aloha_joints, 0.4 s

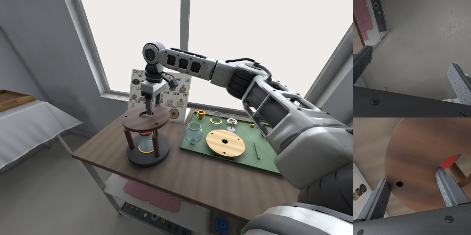R joints 96 35 -83 75 92 -93 0, 553 -191 207, 10 9 -99, -64 77 0, 65. L joints 170 46 -128 91 -39 115 -121, 308 274 470, 0 -1 -100, -34 94 -1, 110. Torso joints 354. Base. Head -31 35. Camera 116 -45 465, 71 -42 -57, -51 -86 0
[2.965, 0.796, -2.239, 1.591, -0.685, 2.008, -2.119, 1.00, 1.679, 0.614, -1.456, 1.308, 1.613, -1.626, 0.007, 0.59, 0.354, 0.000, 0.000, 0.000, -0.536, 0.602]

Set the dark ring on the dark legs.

[2.964, 0.796, -2.238, 1.590, -0.684, 2.009, -2.120, 1.00, 1.676, 0.557, -1.455, 1.242, 1.605, -1.623, -0.020, 0.48, 0.354, 0.000, 0.000, 0.000, -0.535, 0.602]
